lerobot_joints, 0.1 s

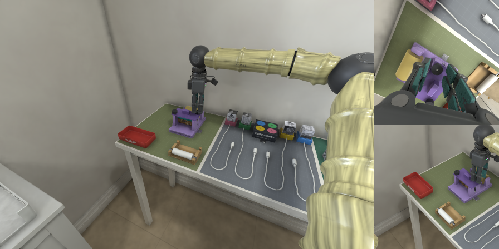R joints 129 56 57 98 110 88 160, 742 -382 125, 0 0 -100, -83 56 0, 38. Torso joints 450. Base. Head -25 34. Camera 131 -38 497, 75 -35 -56, -42 -91 0
{"j1.pos": 128.7, "j2.pos": 55.6, "j3.pos": 57.2, "j4.pos": 97.9, "j5.pos": 110.4, "j6.pos": 87.7, "j7.pos": 160.0, "grip.pos": 34, "t1.pos": 450.0, "forward.pos": 0.0, "left.pos": 0.0, "turn_left.pos": 0.0, "pan.pos": -25.1, "tilt.pos": 34.0}

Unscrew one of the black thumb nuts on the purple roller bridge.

{"j1.pos": 128.2, "j2.pos": 55.9, "j3.pos": 56.7, "j4.pos": 98.5, "j5.pos": 109.9, "j6.pos": 86.6, "j7.pos": 160.3, "grip.pos": 34, "t1.pos": 450.1, "forward.pos": 0.0, "left.pos": 0.0, "turn_left.pos": 0.0, "pan.pos": -25.0, "tilt.pos": 34.0}
